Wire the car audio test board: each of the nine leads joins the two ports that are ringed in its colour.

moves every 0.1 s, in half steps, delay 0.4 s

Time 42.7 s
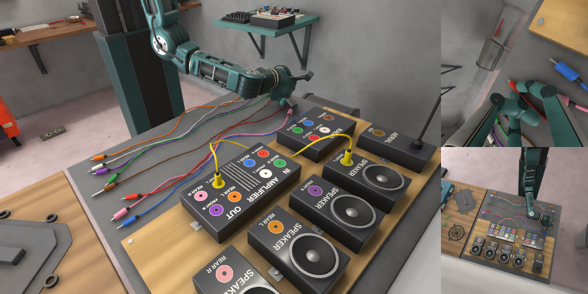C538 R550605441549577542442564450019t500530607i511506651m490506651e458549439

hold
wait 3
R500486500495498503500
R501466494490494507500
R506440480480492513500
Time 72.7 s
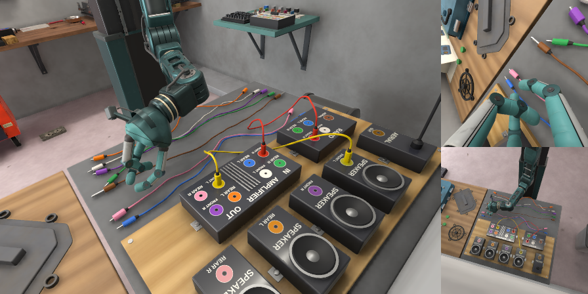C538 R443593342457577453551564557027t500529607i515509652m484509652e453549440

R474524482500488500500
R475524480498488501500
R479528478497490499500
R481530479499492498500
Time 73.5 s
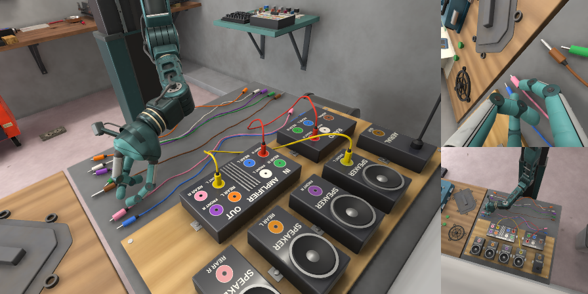C538 R437600336462577448545564562027t500529607i515509652m484509652e452549439

R500508500i500500501
Ri501501502m498501502
Ri503501502m497502502
Ri504502503m496502503
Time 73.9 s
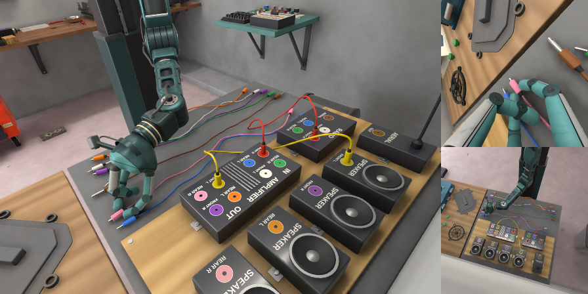C538 R436604334463577447544564562026t500529607i515509652m485508652e453549436

Ri503502503m498501503
Ri483490490m517490490
hold
Ri486492491m514492491
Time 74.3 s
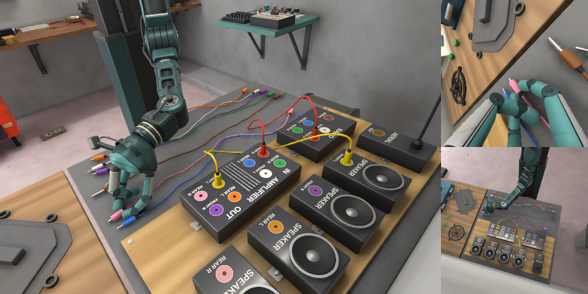C538 R436604334463576447544564562025t500529607i514508652m486508652e453549436

Ri487493492m513493492
Ri487493492m513493492
Ri487493492m513493492
Rt500500497m513494492
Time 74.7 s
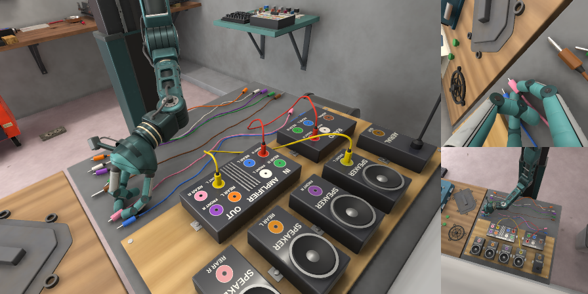C538 R436605334463577447544564562021t500529607i512507651m488507651e453549436

hold
hold
hold
R500504500
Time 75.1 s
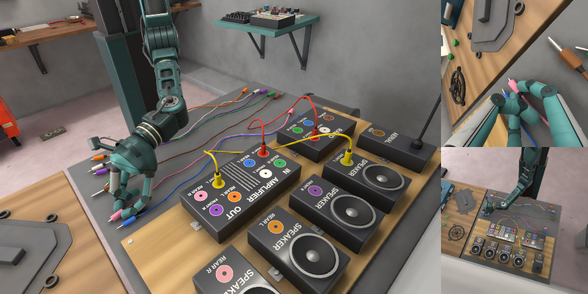C538 R436605334463577447544564562021t500529607i512507651m488507651e453549436

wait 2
R500494500501502497500
R500480500500504493500
R502460496501508483500
R505446497500512471500
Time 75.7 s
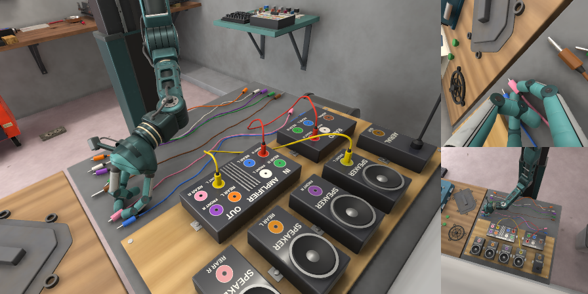C538 R435605334463577448544564562021t500529604i512507651m488507651e453549436

R509436496498516461500
R514434496500518452500
R516436492502520448500
R521442491504520445500
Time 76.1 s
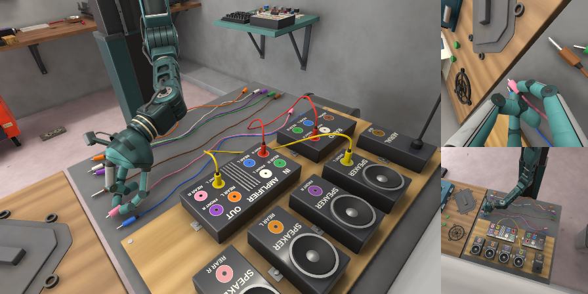C538 R436597333470581450556558560021t500529604i512507651m488507651e452549437

R522446493507520445500
R521450496510520446500
R524454496510520446500
R528460496513520446500
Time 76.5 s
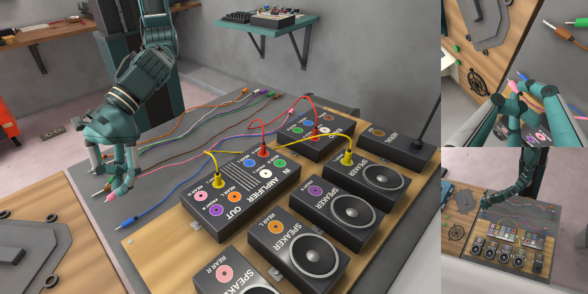C538 R440584332495588453581532550021t500529604i512507651m488507651e452549434

R534468497518520447500
R542476499521518448500
R555488500524516449500
R568500501526516449500
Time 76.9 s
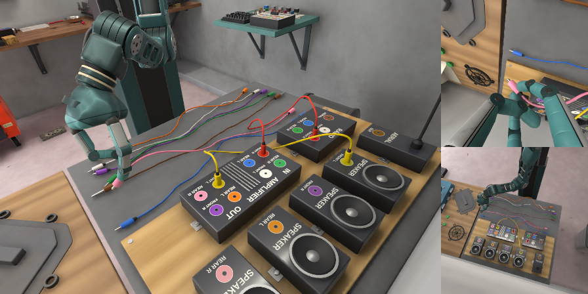C538 R446574332524588458592493538021t500529604i512507651m488507651e451547424

R578514502530514451500
R583528503532512455500
R576540503532508458500
R559548502527506465500
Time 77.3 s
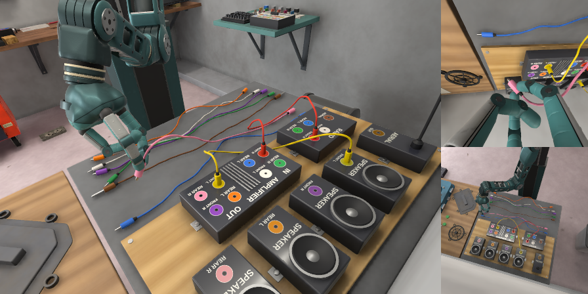C538 R459571332551580467586454521021t500529604i512507651m488507651e449544415

R537546502521506474500
R518536502513504484500
R506524501507502493500
R501512502503500498500
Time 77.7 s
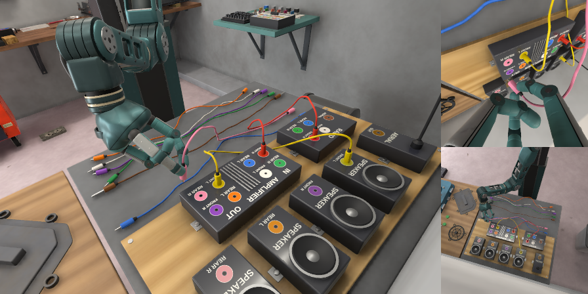C538 R475579333572567480568427502021t500529604i512507651m488507651e449542409

R500506500502500499500
R500502500
hold
hold
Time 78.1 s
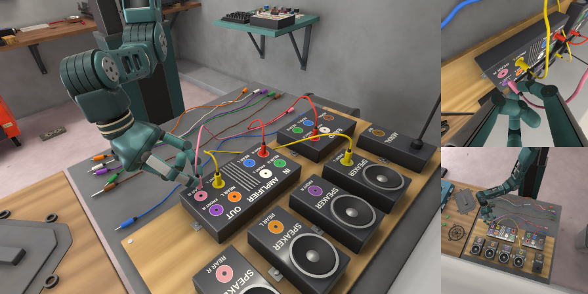C538 R478584333576562483562422495021t500529604i512507651m488507651e449541408

R500502500
R500508500498500497500
R497516499498500494500
R497518499
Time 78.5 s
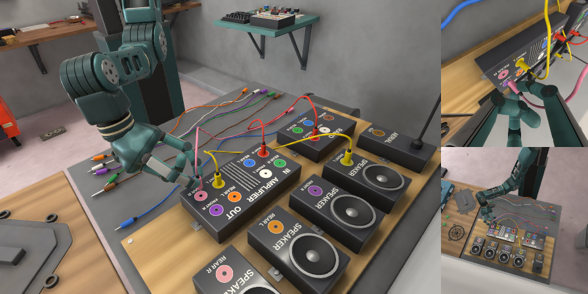C538 R478584333577562483562422495021t500529604i512507651m488507651e449541408

R500516500
R502516499
R501518502
R501518502
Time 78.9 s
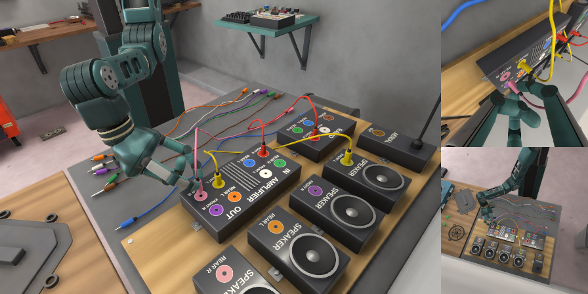C538 R477587333578560483560420496021t500529604i512507651m488507651e448542408

R501522502
hold
hold
hold
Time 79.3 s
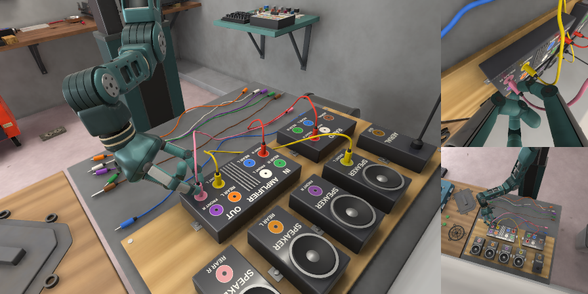C538 R478589333579559483560420496021t500529604i512507651m488507650e448541408

hold
Rt500500502i504502499m495503499
Ri508505499m492505499
Rt500500499i508505499m492505499
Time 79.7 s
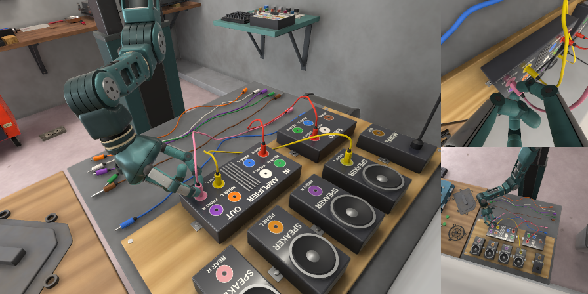C538 R477590333579559483560420496021t500529604i512507650m489507650e448541408

Ri507504500m493504500
Ri500500502m500500502
Ri497498502m504498502
Rt500500501i496497502m505497502
Rt500500502i497498502m503498502
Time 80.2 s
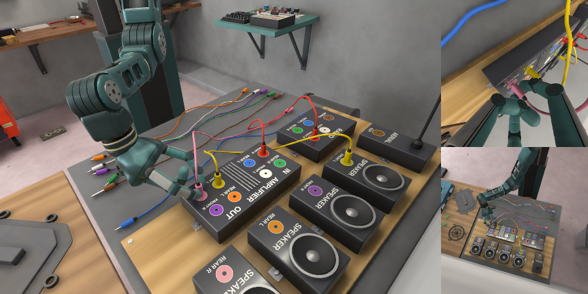C538 R478592333578560483560420496032t500529604i519511649m481511649e449542408

Rt500500502i498499501
Rt500500502
hold
hold
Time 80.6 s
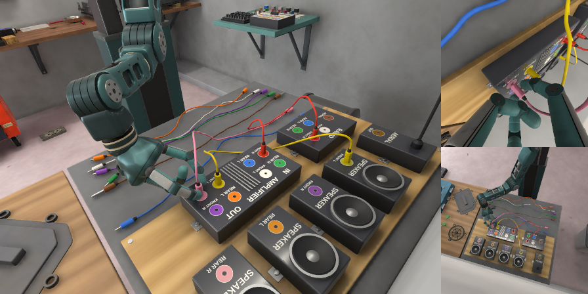C538 R478592333578560483560420496029t500529604i517510651m483510651e449542408

R504476499506500498500
R506458498513500498500
R505466497512500500500
hold
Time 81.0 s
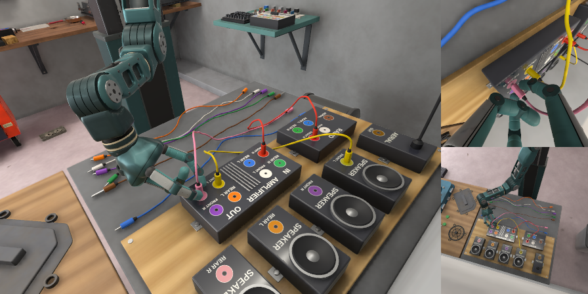C538 R478592333578560483560420496027t500530606i516509652m484509653e449542408

R500498500
hold
hold
hold
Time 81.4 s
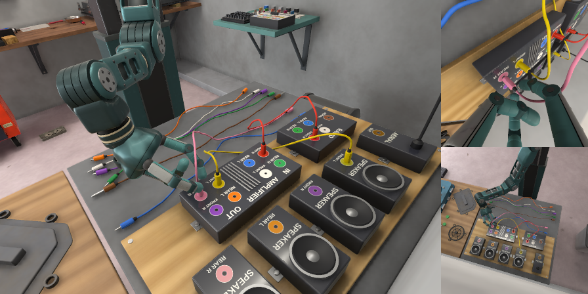C538 R479586333578561487560420490027t500529607i516509652m484509653e449540405

Ri486492493m515491493
Ri484491491m517490490
Ri485491491m516491490
Ri484491489m516491489
Ri484491489m516491489
hold
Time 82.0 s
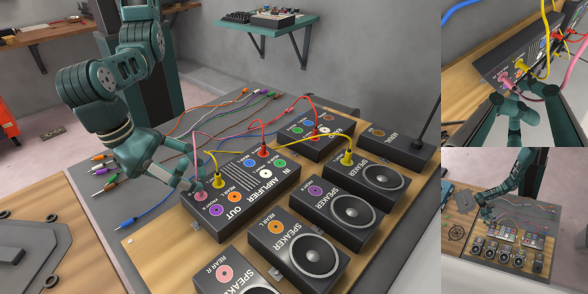C538 R479586333579560487560420490023t500530606i513507651m487507651e449540405

Rm515491489
Rt500500498
hold
hold
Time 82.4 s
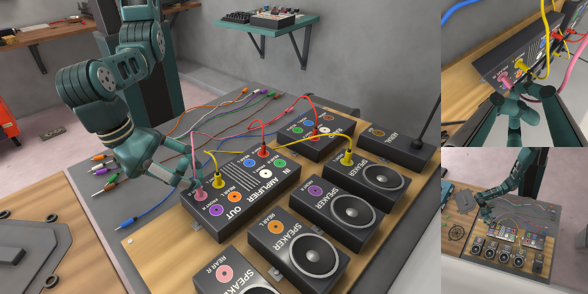C538 R479586333579560487560420490015t500529607i508504648m492504649e449540404

R503504501
R504508499
R504514499
R503520501
R503526501t500500502
R504532502
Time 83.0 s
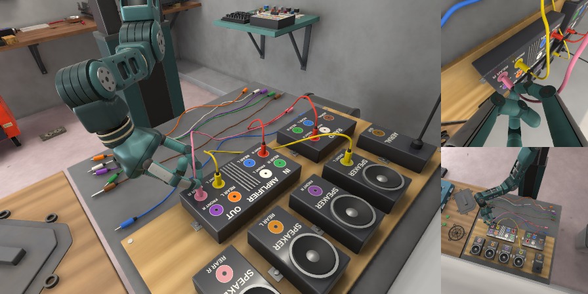C538 R479586333579560487559420490015t500529605i508504648m492504649e449540404

R504532502
R502536503t500500498
hold
hold
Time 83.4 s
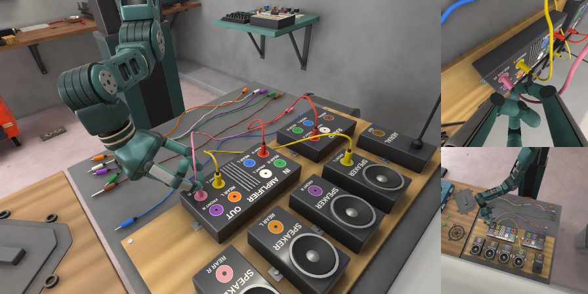C538 R479587332579560486559420491015t500529606i508505648m492505648e449540404

R498530501
hold
hold
Rt500500502i499499497m499501499
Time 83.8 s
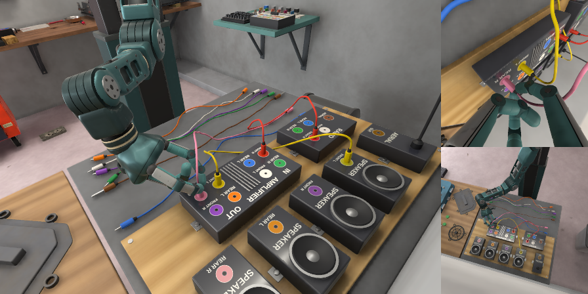C538 R480589333579559486559419492016t500529604i509505648m492505648e449540404

Ri508504499m492504499
hold
Ri508505498m492505498
Rt500500498i505503500m492505500
Ri501501501m497502502
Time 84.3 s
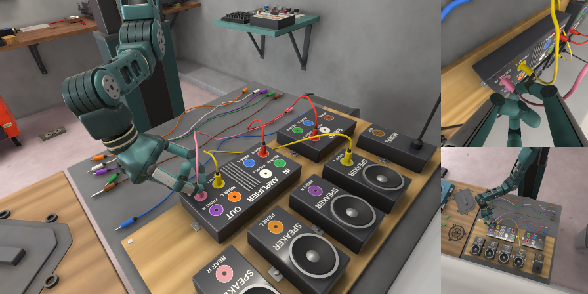C538 R480589333579559486559419492017t500529605i510506648m492505648e449540404

Ri496498503m504498503
Ri494497502m507496502
Ri495497502m505497502
Rt500500501i499499503m501499503
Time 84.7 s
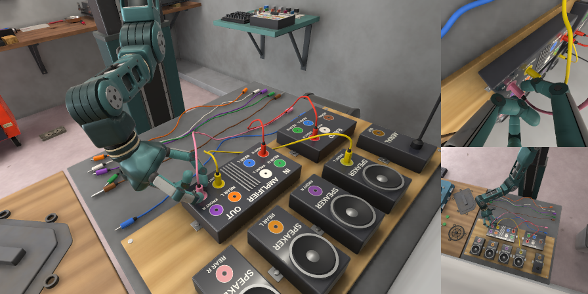C538 R479593333579560487560420490034t500529605i519511646m480512647e449540404

Rt500500502
Rt500500502i501500502
R498498501
R485490503
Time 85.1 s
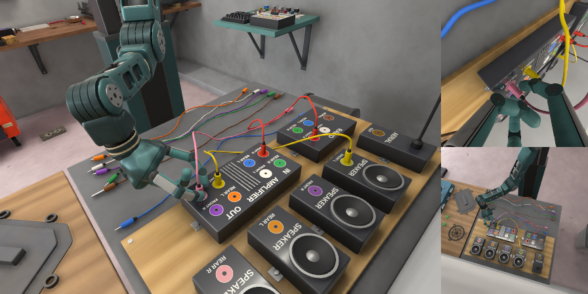C538 R479592333579560487560420490026t500529604i515509650m485509650e449540404

R467474505
R440440511502500513500
R423412514503502522500
R449412514500518507500
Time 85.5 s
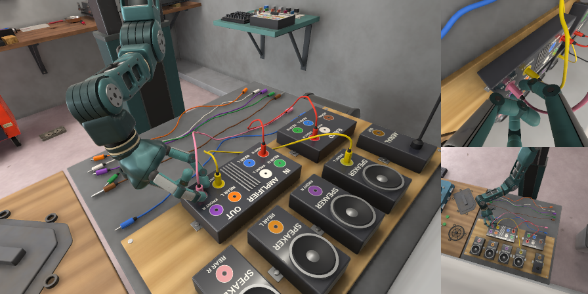C538 R479592333579560487560420490027t500530606i516509652m484509652e449540405

R494428513497534488500
R541456519499544477500
R571478525506548472500
R589490537514546470500
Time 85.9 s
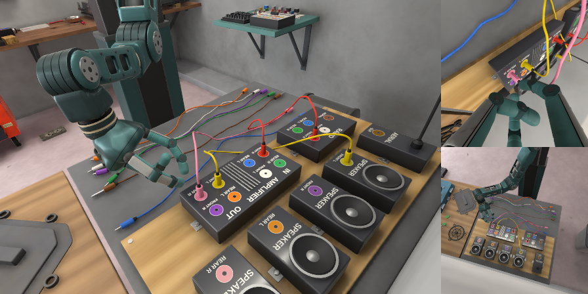C538 R466578335572567485566426488027t500529606i516509652m484509652e446541406

R595494546519542471500
R594494553525538472500
R591494558529534471500
R587492563535532473500
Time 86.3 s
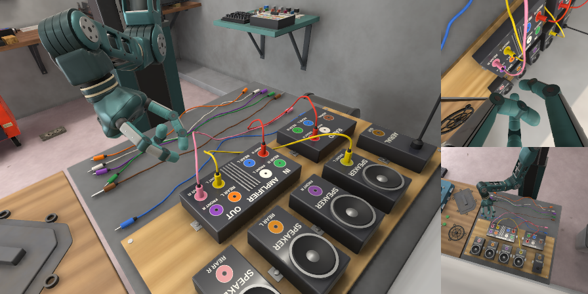C538 R476570339574556462546417468027t500530606i516509652m484509652e449546419

R584492567538530475500
R578490571542526477500
R572488573545524480500
R564488575548522483500
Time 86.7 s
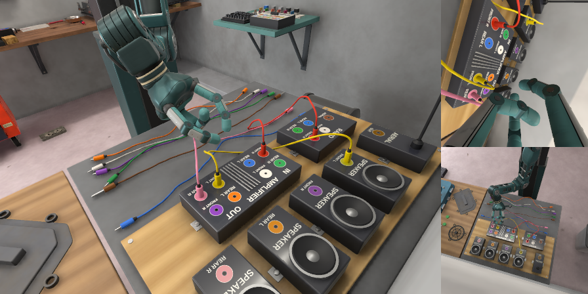C538 R496568350572549451517419443027t500529607i516509652m484509652e453548431

R558488577551522486500
R550490577553522489500
R546492577554520491500
R540498576555518493500
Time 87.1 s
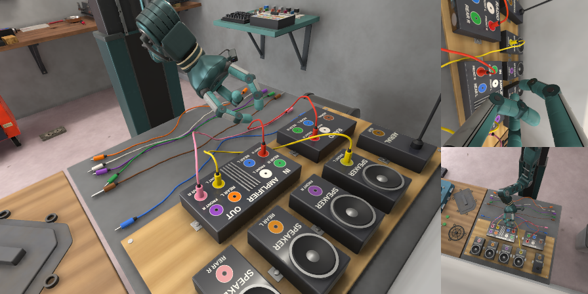C538 R512566366570554453493440420027t500530606i516509652m484509652e453549438

R535504575557518496500
R530512571557518499500
R528520568556516502500
R524528566557516506500
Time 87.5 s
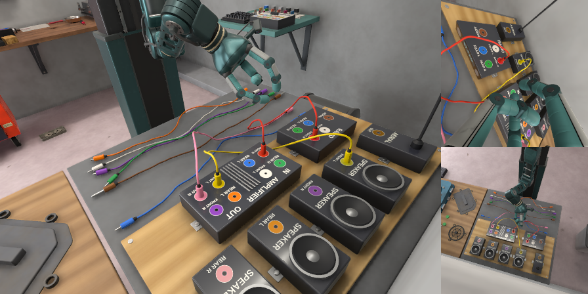C538 R522564383568565465475475406027t500529606i516509652m484509652e453549441

R522534562558514508500
R520542559557512510500
R519548554557512510500
R519556550556510513500
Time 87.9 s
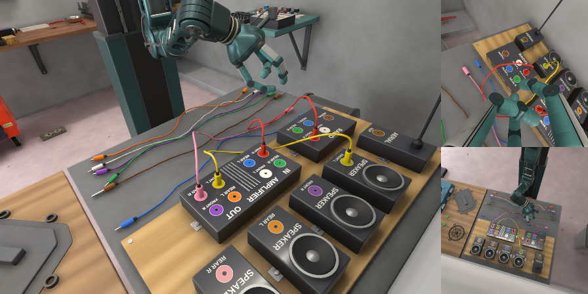C538 R529567399564576486463514408027t500530606i516509652m484509652e452549443

R519562547555508514500
R518562538548508514500
R518558527537506512500
R514546517525504510500
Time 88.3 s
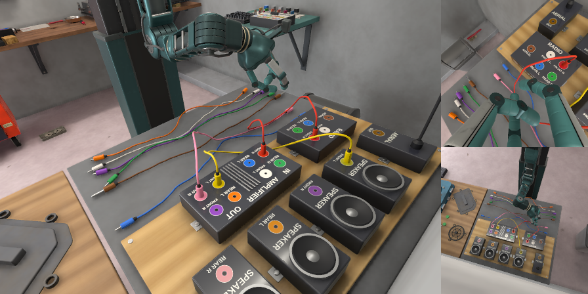C538 R533577412557581514452547426027t500530606i516509652m484509652e452549442

R509532511516502506500
R503518505508500502500
R501508502503500501500
hold
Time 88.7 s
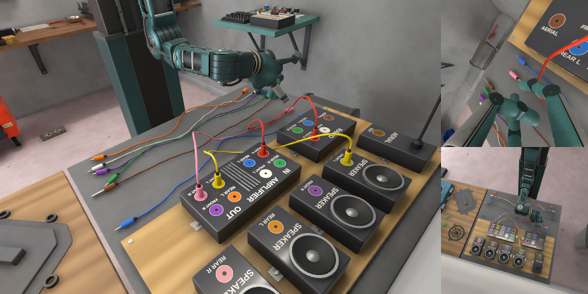C538 R536590420550578537443562446027t500529607i516509652m484509652e455549439

hold
hold
hold
hold
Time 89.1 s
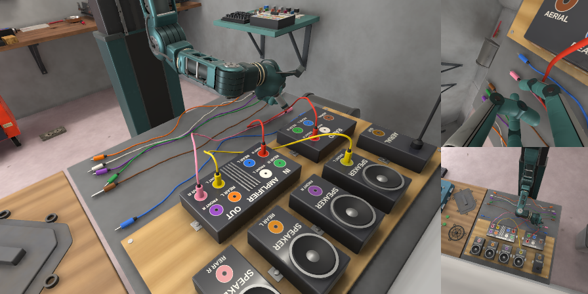C538 R537593421549577542442564450027t500530606i516509652m484509652e456549438

R513520516
R525538531502502499500
R528542532
R524536522
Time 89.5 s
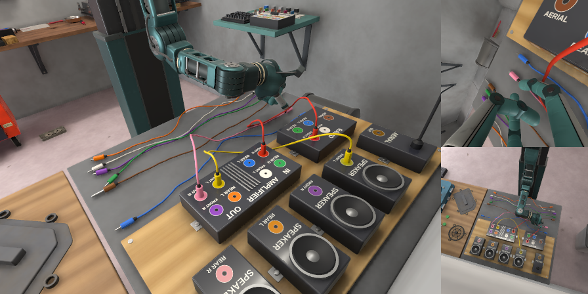C538 R537593421549577541442564450027t500529607i516509652m484509652e456549438

R519528514
R511524510
R505518504
R501512502
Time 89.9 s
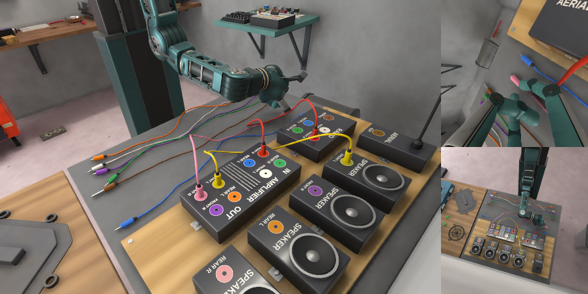C538 R541599426549576542441564451027t500530606i516509652m484509652e457549438

hold
R501508502i502501502m498501502
Ri503502502
Ri504502503m496502503
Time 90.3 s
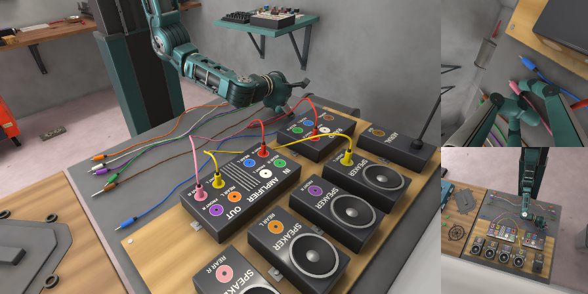C538 R544604428550576542442565451026t500529606i515508652m485509652e459548436

Ri492495500m508495500
Ri484491490m517490490
Rm515491490
Ri486493490m514493490
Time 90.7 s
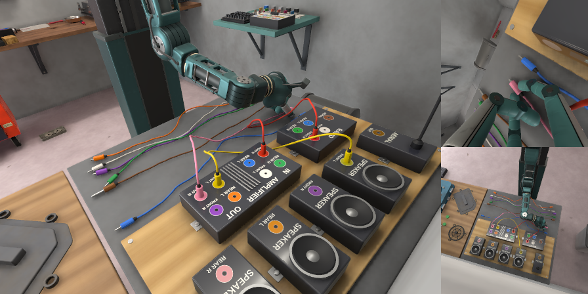C538 R544604428550576542442565451025t500530606i514508652m486508652e459549436

R500506500i487493492m513493492
Ri487493493m513493492
Rt500500499i487493493m513494493
Rt500500498i487493493m513494493
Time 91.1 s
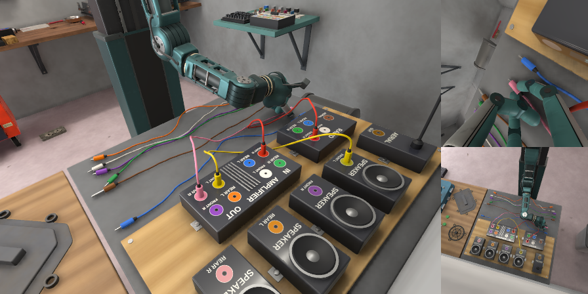C538 R544605428550576542442565451021t500530606i512507651m488507651e459549436

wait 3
R498488497497500502500
R499466491491500504500
R499434477484498501500
R497412463479498502500
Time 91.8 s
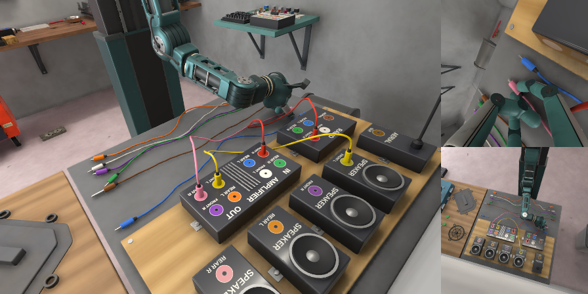C538 R544605428550576542442565451021t500529604i512507651m488507651e459549436

R495400446475498502500
R495398434472500501500
R493402423471500500500
R491410417471502503500
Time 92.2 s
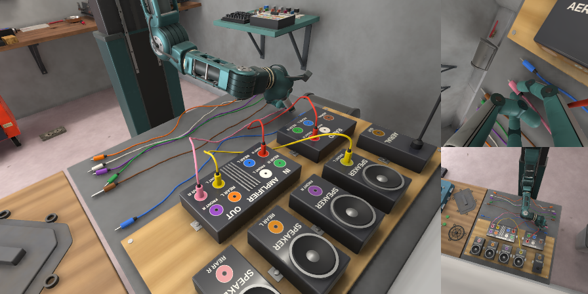C538 R544595425548580535441560445021t500529605i512507651m488507651e457549438

R486420406467502505500
R482432399464502507500
R476450391462500508500
R473464386463500510500
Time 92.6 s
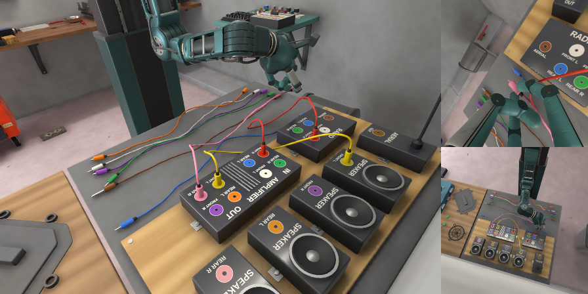C538 R543576412548585520441549435021t500529604i512507651m488507651e459548435

R469476384464500511500
R466484383464498514500
R464492383465498516500
R462498384465498516500
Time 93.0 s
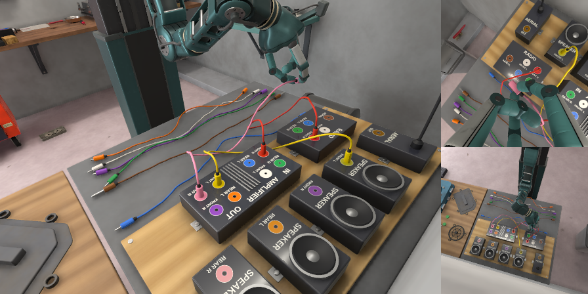C538 R538561387544590494439525425021t500529604i512507651m488507651e467545422

R459504386467496519500
R454508387468494521500
R450512387469494523500
R445516390472494526500
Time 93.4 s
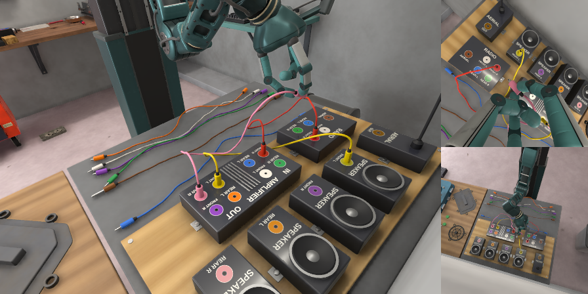C538 R532558364536590474438502421021t500529605i512507651m488507651e470542413

R443520394472492530500
R439524396473492532500
R435532401475492535500
R433540405475490538500
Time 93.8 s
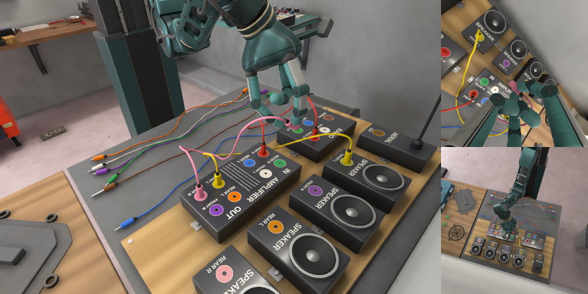C538 R520560336523585453444472422021t500529604i512507651m488507651e471536401

R433552412475490543500
R436562420476490547500
R449566440480492542500
R466564463484492537500
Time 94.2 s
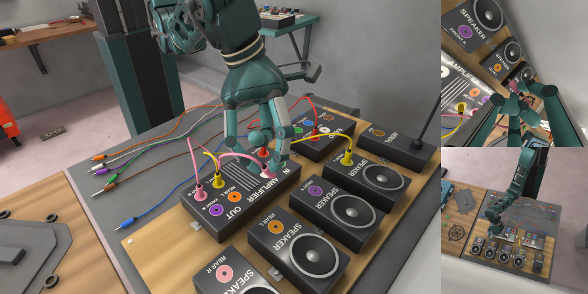C538 R506566314507579439459446426021t500529605i512507651m488507651e471531394

R482550480489494527500
R496536493493498514500
R502520499496500508500
R501510502
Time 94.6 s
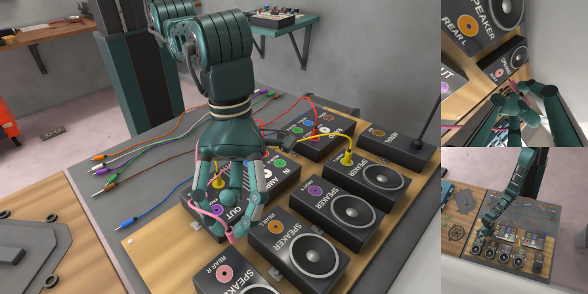C538 R494577299491569428482428433021t500529604i512507651m488507651e472528390

hold
hold
hold
Rt500499499i490494497m510494497
